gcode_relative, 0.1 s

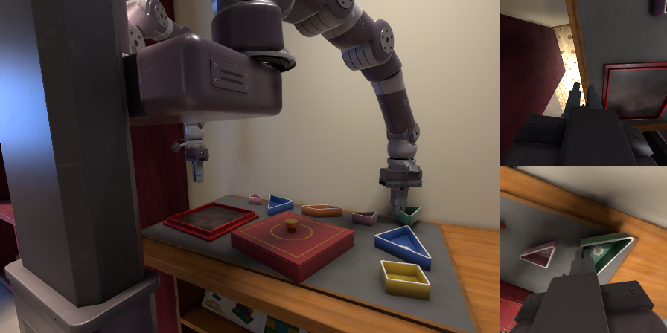R 518 -389 52, 1 1 -100, 49 -87 0, 3. L 394 284 118, 0 0 -100, -33 -95 0, 16. Base. Camera -289 -400 300, 83 53 -15, 54 -84 -4

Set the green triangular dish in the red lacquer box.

T1 G91 G1 X-3.6 Y10.5 Z12.3 A0.0 B0.0 C-3.1 S0.0
